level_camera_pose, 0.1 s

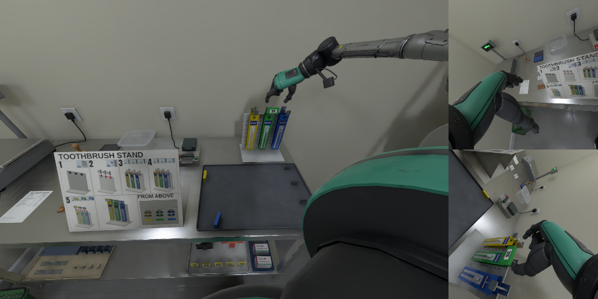R 220 243 625, -2 90 44, -100 -1 -2, 42, tips 15 8 124, 15 86 125, 6 44 74, -10 40 66, -22 40 59. L -487 116 153, 0 100 0, 52 0 -85, 96, tips 15 12 123, 21 -106 124, 4 -106 125, -13 -107 122, -28 -104 102. Base. Head -31 39. Camera 602, 0 63 78, 100 0 0
R555561406498590544400499498042t500500500i500500500m500500500r500500500l500500500 L378529288500600500552500415096t500500500i500500500m500500500r500500500l500500500 B500500500 E500500

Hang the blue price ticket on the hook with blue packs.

Rt501500500l501499501
